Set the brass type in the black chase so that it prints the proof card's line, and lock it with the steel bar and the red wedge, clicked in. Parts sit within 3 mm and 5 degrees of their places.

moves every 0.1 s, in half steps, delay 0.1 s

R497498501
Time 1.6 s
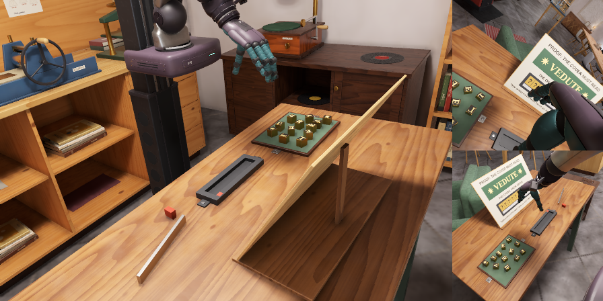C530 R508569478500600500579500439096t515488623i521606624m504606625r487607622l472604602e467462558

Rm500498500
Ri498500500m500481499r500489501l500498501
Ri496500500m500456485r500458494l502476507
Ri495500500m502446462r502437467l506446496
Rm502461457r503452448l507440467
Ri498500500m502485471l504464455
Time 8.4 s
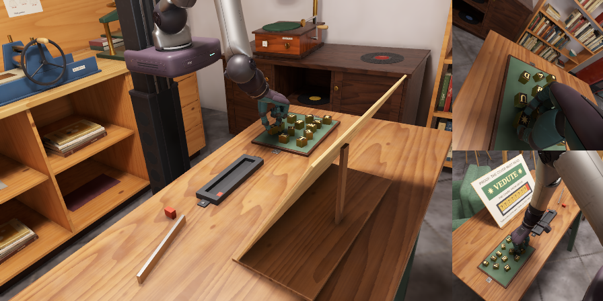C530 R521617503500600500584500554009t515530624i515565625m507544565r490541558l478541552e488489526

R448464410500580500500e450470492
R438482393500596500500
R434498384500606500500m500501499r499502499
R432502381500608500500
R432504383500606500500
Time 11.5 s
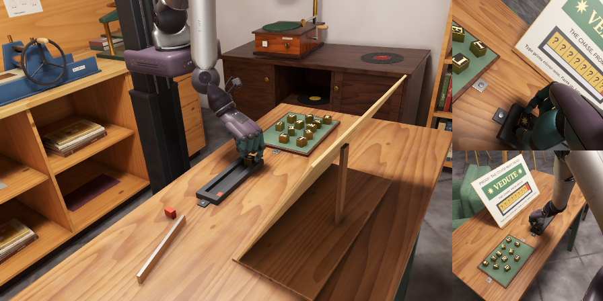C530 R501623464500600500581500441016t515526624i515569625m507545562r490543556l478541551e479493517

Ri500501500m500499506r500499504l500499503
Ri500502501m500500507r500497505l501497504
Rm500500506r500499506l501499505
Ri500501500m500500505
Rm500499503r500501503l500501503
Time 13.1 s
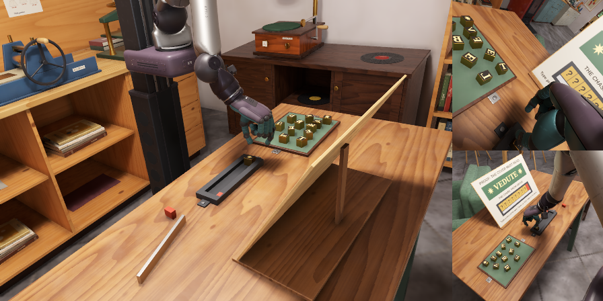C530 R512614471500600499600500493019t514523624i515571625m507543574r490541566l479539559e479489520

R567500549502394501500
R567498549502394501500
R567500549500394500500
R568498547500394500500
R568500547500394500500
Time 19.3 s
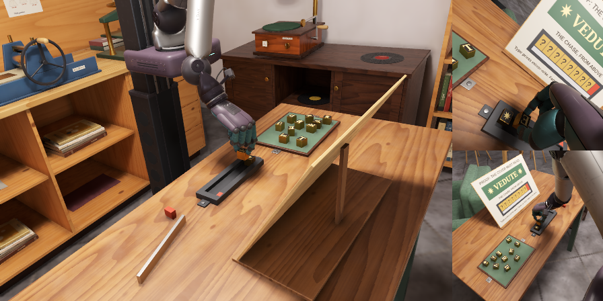C530 R497615460500600500581500441010t515530624i515565625m507545563r490542556l478541551e483490521

R500530500
R500544500
R500544500
R504532502
R507518504
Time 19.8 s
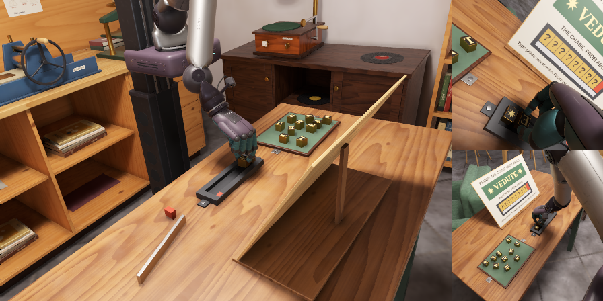C530 R497622460500600500581500441010t515530624i515565625m507545563r490542556l478541551e484496518

R509506505
R509502505
hold
R504502502t501512497i502488497
Rt501505499i501496499
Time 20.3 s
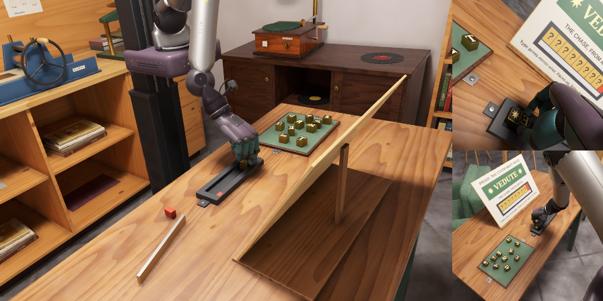C530 R498623460500600500581500441011t515529624i515564625m507545563r490542556l478541551e485496518

Rt500499500i500502500
Rt500498500i500504500
R499500502t500497500i499505500
Ri500503500
Rt501498500
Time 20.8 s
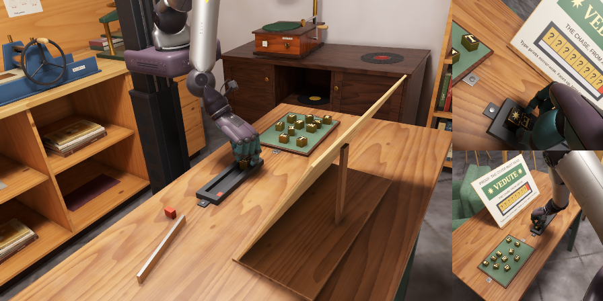C530 R499623460500600500581500441017t514525624i515569625m507545563r490542556l478541551e485497518

hold
Rt500498500i500501500m500499505r500498503l500499503
Ri500502500m499499506r500498506
Rt500499500m499500506r500500505l501498504
Rm500500506r500500503l501499504
Rm500499504r500500502l500499504
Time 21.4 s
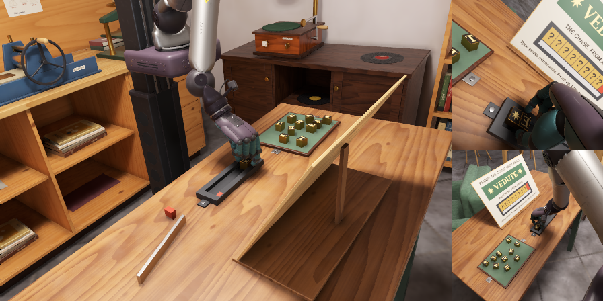C530 R498623460500600500581500441020t515523624i515571625m506544570r490541562l479539556e485497518

Rm500499504r500500502l500500503
Rm500500502r500500502
R499496502r500500502l500500501
R499480502
R503464504500496500500r500499501
R522448514500478500500
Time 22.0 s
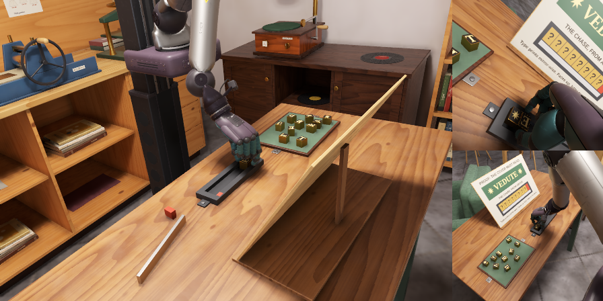C530 R498622460500600500581500441020t515523624i515571625m506544574r490541565l478539559e485495519

R546444529500458500500
R573458543500434500500
R591474554500418500500
R602490560500406500500
R605496562502402501500
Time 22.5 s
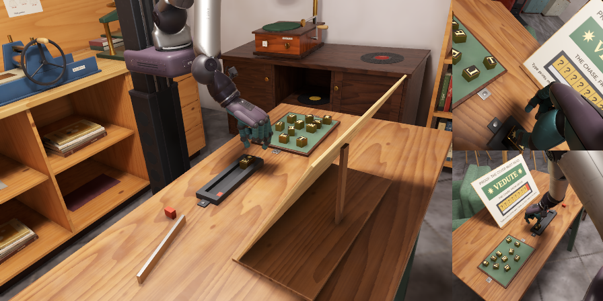C530 R510614466500600499596500473020t515523624i515571625m506544574r490540566l478539559e487492523

R605498562502402501500
R605498562500404500500
R599500561500408500500
R591500554500414500500
R575500546500430500500
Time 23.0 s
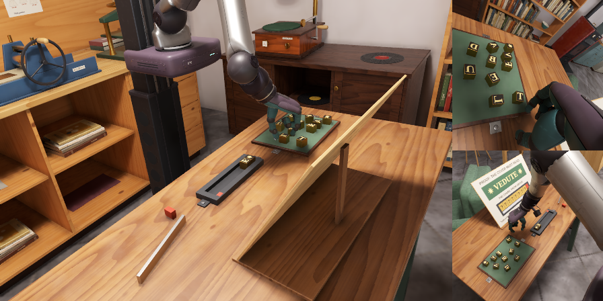C530 R533614479500600499590501543020t515523624i515571625m506544574r490540566l478539559e496499524

R558500535500446500500
R535498523501466498500
R517498511
hold
hold
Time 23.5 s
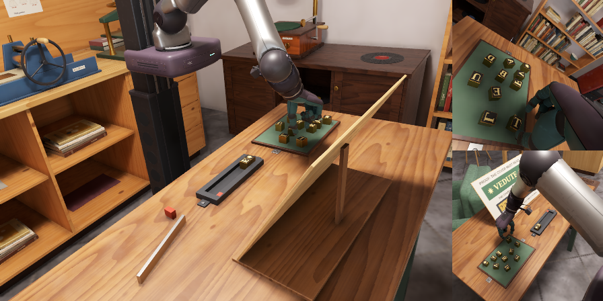C530 R540614484500600499577500564020t515523624i515571625m506544574r490540566l478539559e500503525

hold
R499514502
R497528501502500501500
R497542501
R498544499500498500500t500505500i500497500e502530483
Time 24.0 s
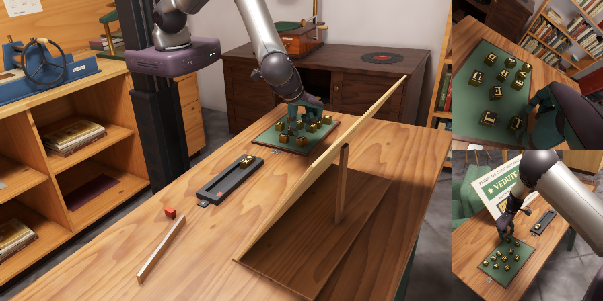C530 R540617484500600500577500564020t515523624i515571625m506544574r490540566l478539559e500506524

R497534501
R498520499t500505500i500497500
R497510501t500504500i500497500
Rt500504500i500497500
Rt500499500i500497500
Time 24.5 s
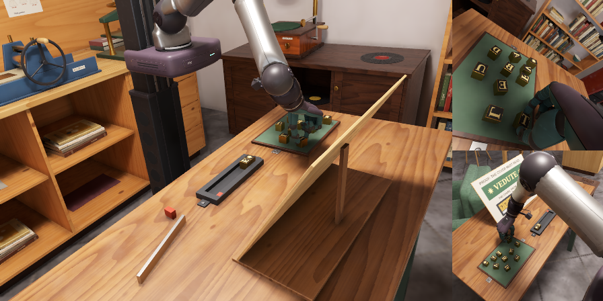C530 R540622484500600500576500565012t515529625i515567625m506544574r490540566l478539559e500509522

Rt500501499i499500500
Rt501508498i501495499m500500499r500501499l501500499
Rt502515496i502489497m500500497r500500497l501500497
Rt501517495i502484495
Rm500500497r500500497l501500497
Rm500500497r500500497
Rm500500497l500500498
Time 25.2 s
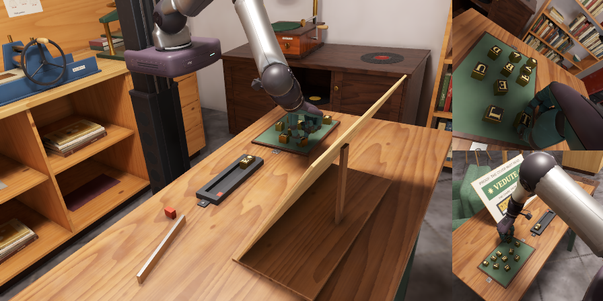C530 R540622484500600500576500565009t515531624i515566625m507544570r491540562l479539556e500509522

R499494502m500500497r499500497l500500498
R499480502m500500497l500501498
R495462497500504500500
R473448486500520500500m500500497r500501498l500501498
R446444469500542500500
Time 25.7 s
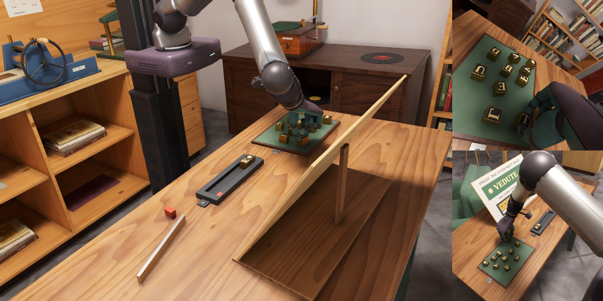C530 R540619484500600500577500564009t515531624i515566625m507544566r490540559l479540553e499506523

R417458452500566500500
R396476439500584500500m500501498r500501499l500501499
R384494433500594500500
R379500430500598500500
R377504429500598500500r500502499
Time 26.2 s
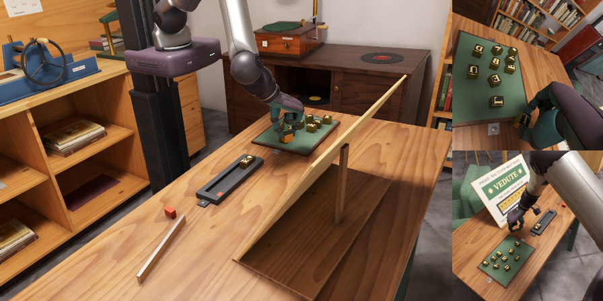C530 R521613472500600500599500514009t515531624i515566625m507545562r490541556l478541551e490496522

R377504429499598502500
R382504432499594502500
R392504439499586502500e462484487
R411504451500572500500e470490489
R429502463500556500500
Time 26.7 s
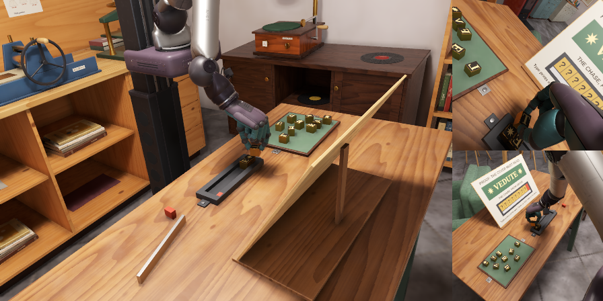C530 R501614460500600500591500459009t515531624i515566625m507545562r490543556l478541551e482492519

R457500478500534500500
R479500489
hold
R497500501499502502500
hold
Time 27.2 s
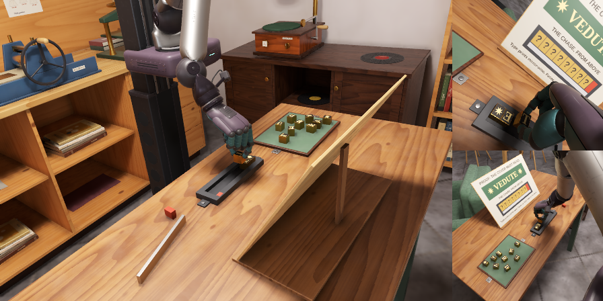C530 R494615456500600501581500442009t515531624i515566625m507545562r490543556l478541551e481492519

hold
hold
hold
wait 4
R498514504498500499500
R497530505498498499500
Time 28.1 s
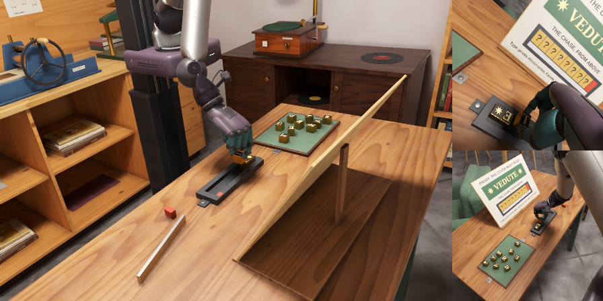C530 R494615456499600500581501441009t515531624i515566625m507545562r490543556l478541551e481492519

R497542505
R498542504
R501530503
R505516503
R507506504
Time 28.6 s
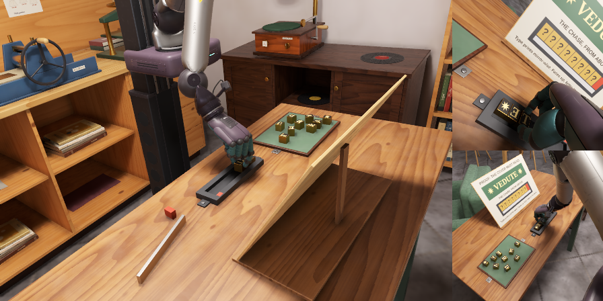C530 R494623456500600500582500442009t515531624i515566625m507545562r490543556l478541551e482497515

R510502503
hold
R504502502t501511497i502488497
Rt501504499i501496499
Rt500499500i500501500
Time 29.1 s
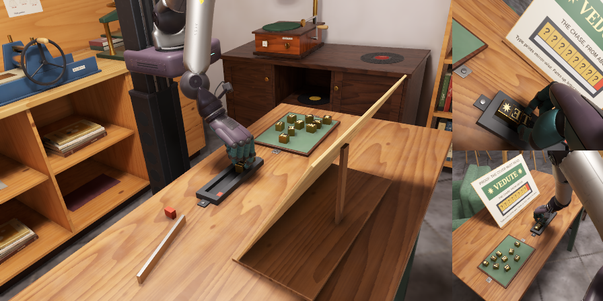C530 R495623456500600500581500442010t514530624i515566625m507545562r490543556l478541551e482497515

Rt500498500i500504500
Rt500497500i500505500
Ri500503500
Ri500499500
Rt501498500i500499500m500500501
Rt501497500m500499505r500499502l501498503
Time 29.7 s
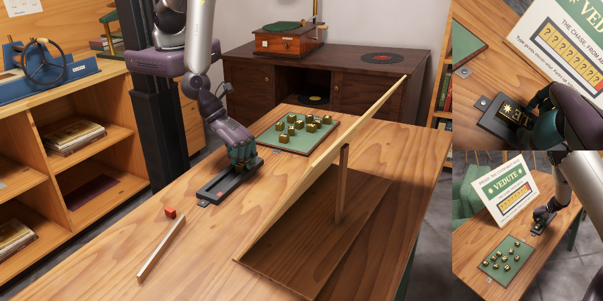C530 R495623456500600500582500442016t514526624i515569625m507545562r490543556l478541551e482497515

Ri500501500m500499506r500498506l501498505
Rt500498500m500500506r500499504l500499504
Ri500501500m499500506r500497504l500500502
Rt500499500m499500505r500498504l500500502
Rm500499503
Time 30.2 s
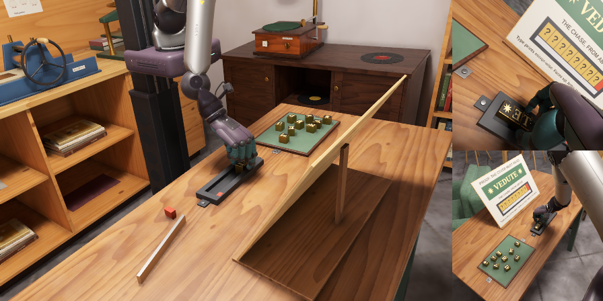C530 R495623456500600500582500442019t515523624i515571625m506544572r490539563l478540556e482497515

Rm500500502l500500502
R499496502r500501501l500500502
R499480502r500501501
R502462505501504498500r500501501
R514448525500518500500l501500501
R529444552500538500500
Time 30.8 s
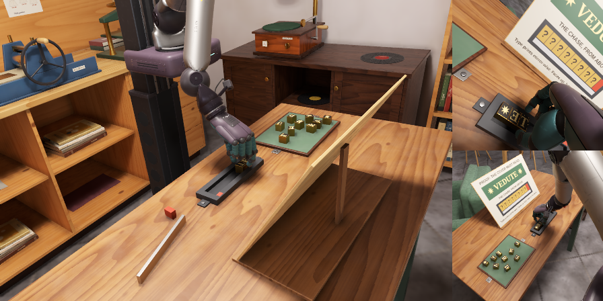C530 R496618458500600500579500438020t515523624i515571625m506544574r490540565l479539559e482494518

R548456581500558500500
R557474602500574500500
R562492614500584500500e614480648
R562498618502588501500e635504677
R564500619502590501500e637524700
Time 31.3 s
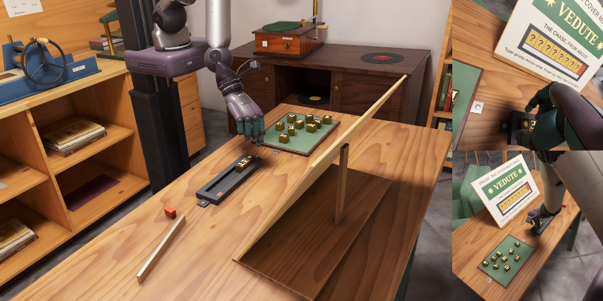C530 R507614475500600500544500410020t515523624i515571625m506544574r490540566l479539559e497486541

R564498619499590502500e623540718
R566498620499592502500e601556729
R569500622500592500500e578572730
R570500620498590499500e552580710
R569498613498586499500e532578677
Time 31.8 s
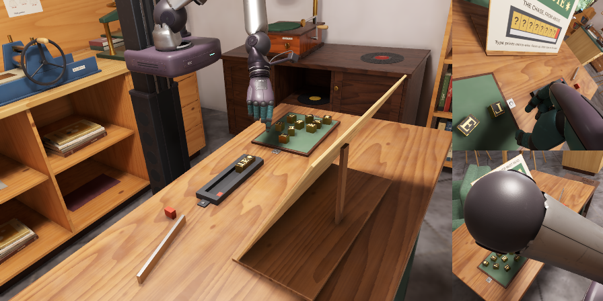C530 R519614498500600501484501401020t515523624i515571625m506544574r490540566l479539559e516495583

R557498598497574501500
R546498576499560502500
R530498550500538500500
R516498526500522500500
hold
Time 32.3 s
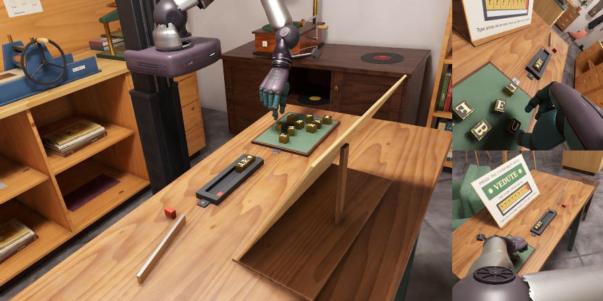C530 R528614513500600500448500415020t515523624i515571625m506544574r490540566l479539559e518505601

hold
hold
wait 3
R497500496
hold
hold
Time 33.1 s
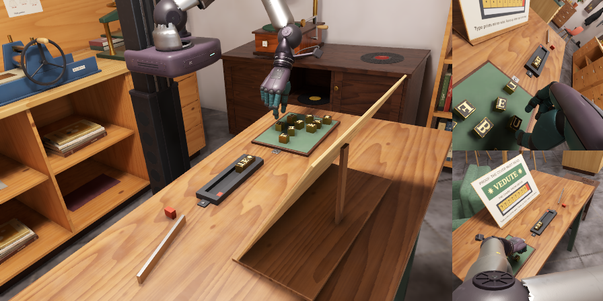C530 R529614513500600500447500415020t515523624i515571625m506544574r490540566l479539559e518505601

hold
R496514498
R498528499
R498542499500502500500
R498544499t500504500i500497500
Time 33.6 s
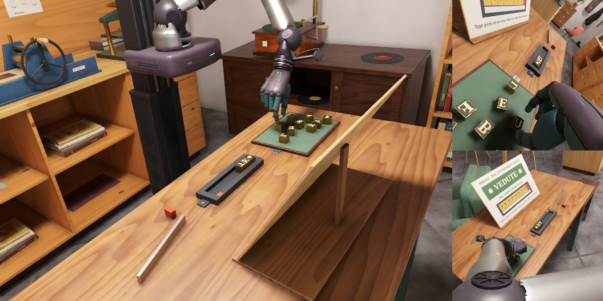C530 R529618513500600500446500416019t515523624i515571625m506544574r490540566l479539559e520508601

R497534501
R497522501t500504500i500497500
Rt500503500i500497500
Rt500503500i500497500
Rt500503500i500497500
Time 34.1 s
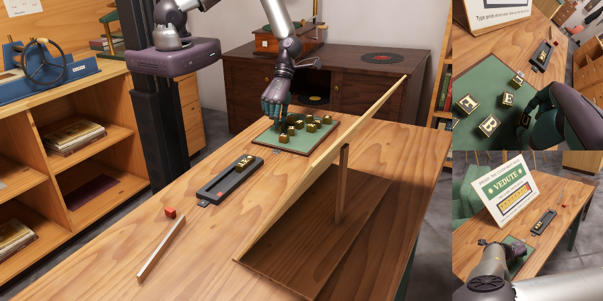C530 R529622513500600500446500416012t515528624i515567625m506544574r490540566l479539559e521511600

Rt500501500i500497500
Rt500502500i500498500
Rt501509498i501492498m500500498r500500498l500500499
Rt501515496i502486496m500500497r500500497l500500497
Rt501516495i502485495m500500497
Rt501516495i502484495m500500497r500500497l501500498
Rm500500497r499500497l501501498
R496496498m500500497l500500498
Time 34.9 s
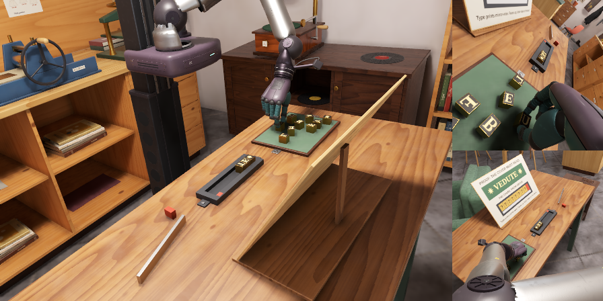C530 R529622513500600500446500416009t515530624i515565625m506544569r490540561l479540556e521511600

R496478498m500500497r500500497l500500498
R494460495500496500500
R479446471500480500500m500500497r500501497l500501498
R461444441500458500500
R440460408500436500500
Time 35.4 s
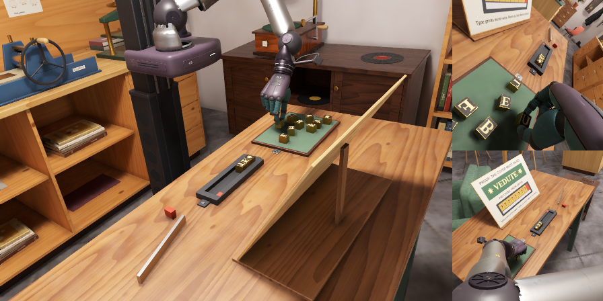C530 R527616509500600500453500412009t515530624i515565625m506544565r490541557l478541553e519505598

R428478388500422500500m500501498r500501499l500501498
R421494380500414500500
R420500377500412500500
R420502377498410499500r499501499e414438272
R421502375499410497500e398458277
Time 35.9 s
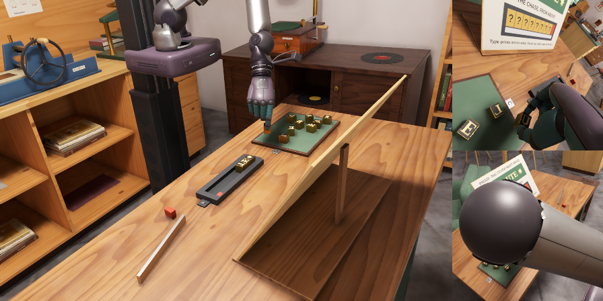C530 R512614486498600500507500400010t515530624i515565625m506545563r490542556l478542551e510490564

R423502376500408496500e380476290
R424502379502410496500
R423502383502412496500
R424502386501416498500e376522354
R432502401501428498500
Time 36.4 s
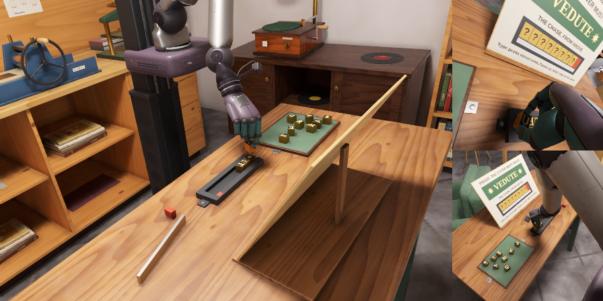C530 R500614464499600500558500418010t515530624i515565625m506545563r490542556l478542551e486488527

R442504422501442498500
R460502452501462498500
hold
hold
R496498498
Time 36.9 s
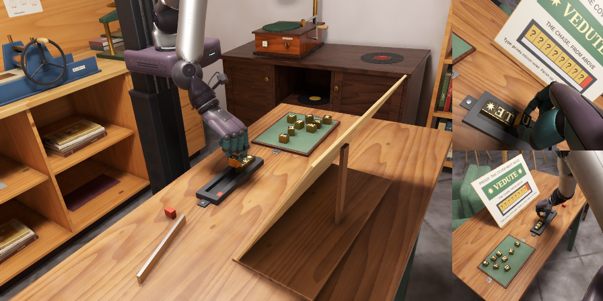C530 R491615452500600500581500441010t515530624i515565625m506545563r490542556l478542551e478493516

hold
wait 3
R501498503
R500498504
hold
hold
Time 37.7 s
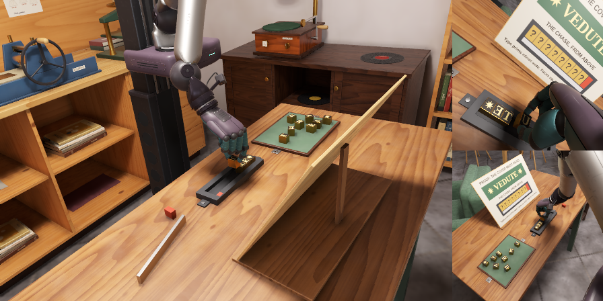C530 R491615452500600500581500441010t515530624i515565625m506545563r490542556l478542551e478493516

hold
R501514503
R499530502500502500500
R499542502
R499542502
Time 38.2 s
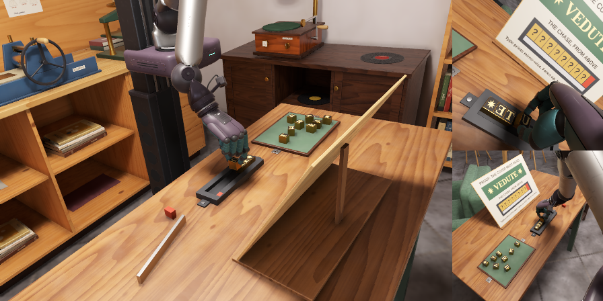C530 R491619452500600500580500441010t515530624i515565625m506545563r490542556l478542551e478495514

R504530502
R505518503
R509506505
R509502505
hold
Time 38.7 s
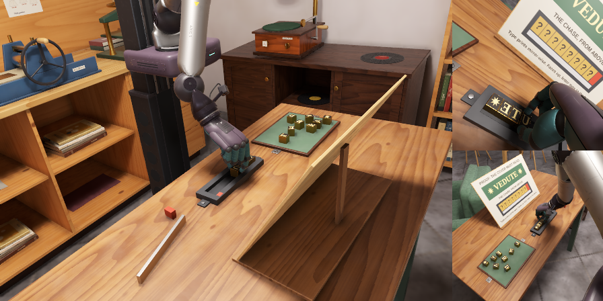C530 R492623452500600500580500440010t514530624i515565625m506545563r490542556l478542551e479498513

R504502502t502512497i502488497
Rt501505499i501496499
Rt500499500i500502500
Rt500498500i499504500
Rt501497500i500505500
